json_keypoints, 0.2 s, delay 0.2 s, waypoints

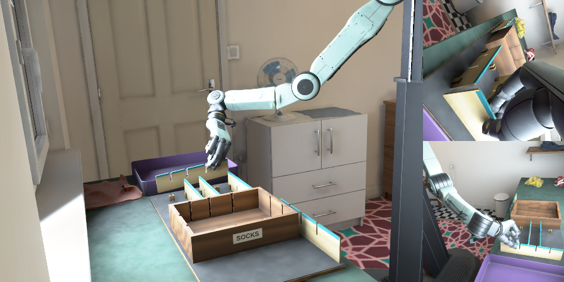R 661 -213 101, 50 8 -86, -9 100 4, 0, tips 20 47 149, 31 65 150, 8 66 150, -13 50 71. Base. Camera 1082 1130 525, -29 -93 -23, -95 32 -7
{"arm": {"points": [601.5, -222.3, 205.0, 662.0, -223.1, 100.9, 660.2, -203.2, 101.6], "thumb": [19.5, 47.1, 149.0], "index": [30.6, 64.8, 150.4], "middle": [7.8, 65.6, 150.3], "ring": [-13.5, 49.5, 71.1]}, "base": [0.0, 0.0, 0.000]}

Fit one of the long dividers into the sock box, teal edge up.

{"arm": {"points": [602.3, -207.4, 260.4, 662.5, -208.4, 156.2, 660.7, -187.8, 157.0], "thumb": [20.7, 62.4, 143.9], "index": [29.0, 57.6, 147.9], "middle": [7.3, 59.4, 146.1], "ring": [-13.5, 50.5, 68.1]}}
